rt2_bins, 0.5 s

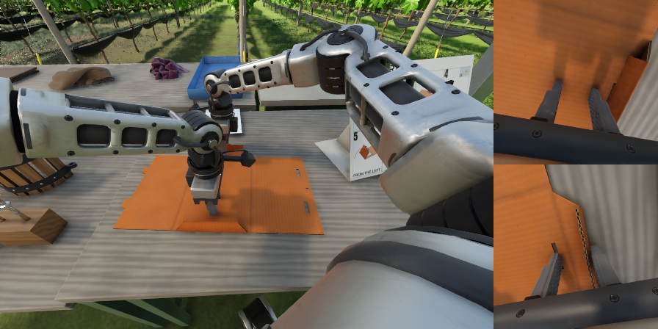R 537 -237 19, -7 5 -100, 82 -57 -9, 41. L 373 -122 15, 0 0 -100, -82 57 0, 38. Base. Head -33 44. Camera 107 -45 399, 61 -39 -69, -54 -84 0

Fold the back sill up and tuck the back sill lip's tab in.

0 122 132 140 128 128 128 163 128 128 128 128 128 128 160 128 128 128 128 128
